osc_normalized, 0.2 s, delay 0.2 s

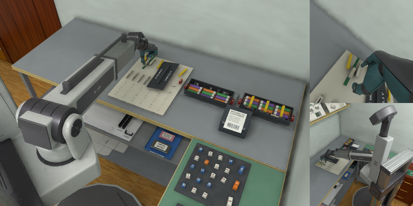R 686 405 61, 0 -1 -100, 93 37 0, 32, tips 15 13 122, 15 83 123, 7 37 87, -9 32 78, -18 32 70. Base. Camera -8 -618 1030, 40 55 -73, 80 -60 -2

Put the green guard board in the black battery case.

[0.014, 0.043, -0.079, 0.000, 0.000, 0.000, 0.44, 0.000, 0.009, 0.000, 0.000, -0.009, 0.000, 0.000, 0.000, 0.000, 0.000, 0.000, 0.000, 0.000, 0.000, 0.000, 0.000, 0.000, 0.000]
